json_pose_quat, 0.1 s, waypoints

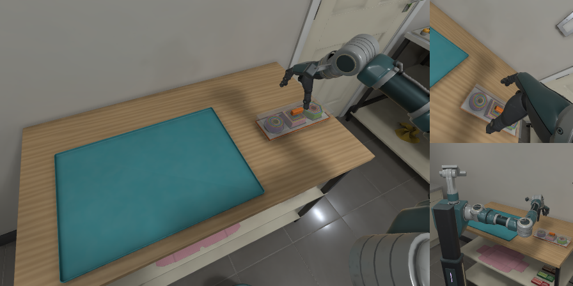R 376 -589 1022, 1 -1 -100, 90 -43 1, 96, tips 15 -12 123, 24 104 125, 6 106 126, -10 40 66, -22 39 59. Base. Camera 231 10 1493, 36 -47 -80, -77 -64 3
{"arm": {"position": [0.376, -0.589, 1.022], "rotation": [0.006, 0.847, 0.532, -0.001], "gripper": 0.096, "thumb": [0.015, -0.012, 0.123], "index": [0.024, 0.104, 0.125], "middle": [0.006, 0.106, 0.126], "ring": [-0.010, 0.040, 0.066], "little": [-0.022, 0.039, 0.059]}, "base": [0.000, 0.000, 0.000]}

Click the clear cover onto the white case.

{"arm": {"position": [0.377, -0.582, 1.022], "rotation": [0.003, 0.847, 0.532, 0.000], "index": [0.024, 0.106, 0.125], "middle": [0.006, 0.107, 0.125], "ring": [-0.010, 0.040, 0.065], "little": [-0.021, 0.039, 0.059]}}
